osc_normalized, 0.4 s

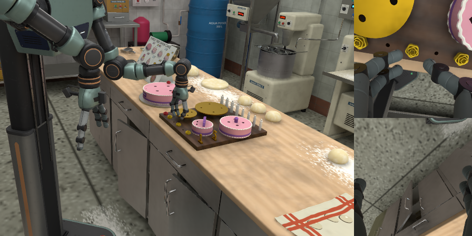R 360 -360 266, 0 0 -100, 0 100 0, 126, tips 0 -75 146, 12 74 147, -12 74 147. L 497 269 80, -1 1 -100, 74 -67 -2, 27, tips 0 23 145, 12 -22 147, -12 -22 146. Base. Camera 766 -1165 727, -17 89 -41, 97 22 6

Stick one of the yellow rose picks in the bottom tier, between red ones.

[-0.001, 0.002, 0.001, 0.000, 0.000, 0.000, -1.00, 0.000, 0.000, 0.000, 0.000, 0.000, 0.000, 0.000, 0.000, 0.000, 0.000, 0.008, -0.019, 0.000, 0.000, 0.000, 0.57, 0.000, 0.000, 0.000, 0.000, 0.000, 0.000, 0.000, 0.000, 0.000, 0.000, 0.000, 0.000]
